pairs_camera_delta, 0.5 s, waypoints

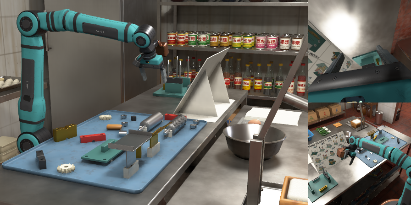R 2 -111 1914, 20 80 57, -86 -13 49, 97. Base. Camera 495, 0 -97 -25

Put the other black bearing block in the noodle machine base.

position x=-99 y=+57 z=-194 rotation rx=-1.0 ry=+10.3 rz=+2.9 grip=+2 | base forward=+0 left=+0 turn_left=+0.0
